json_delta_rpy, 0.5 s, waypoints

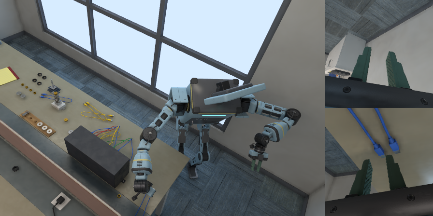R 563 -453 65, -25 34 -90, -67 -74 -9, 25. L 509 246 196, 63 -14 -77, 21 98 0, 27. Base. Camera 1225 -633 1568, -67 16 -72, 11 99 12

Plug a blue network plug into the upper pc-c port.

{"right": {"position": {"x": -12.0, "y": 17.4, "z": -42.7}, "rotation": {"roll": 0.7, "pitch": 0.5, "yaw": 3.1}}, "left": {"position": {"x": -0.1, "y": -0.1, "z": 0.0}}}
